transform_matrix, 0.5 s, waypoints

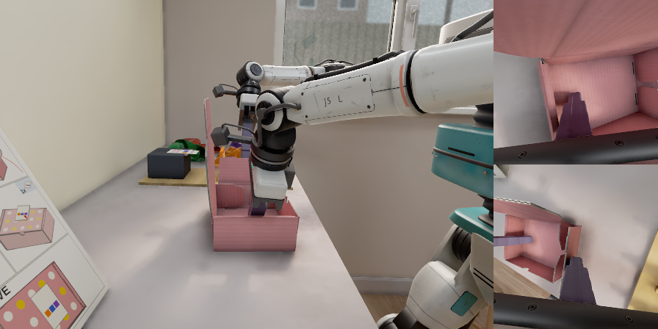R 560 -180 96, 3 50 -87, 4 -87 -50, 0. L 551 54 16, 12 -38 -92, 3 -92 39, 0. Camera 584 652 277, -3 -98 -21, -100 3 3
right matrix: 0.999 0.040 0.032 0.560 0.018 -0.866 0.501 -0.180 0.048 -0.499 -0.865 0.096; gripper: 0.000
left matrix: 0.992 0.033 0.122 0.551 0.078 -0.922 -0.380 0.054 0.100 0.386 -0.917 0.016; gripper: 0.000

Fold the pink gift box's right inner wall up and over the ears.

right matrix: 0.976 0.049 0.212 0.557 -0.011 -0.963 0.269 -0.108 0.217 -0.265 -0.939 0.090; gripper: 0.060
left matrix: 0.992 0.034 0.121 0.550 0.077 -0.925 -0.373 0.054 0.099 0.380 -0.920 0.001; gripper: 0.002
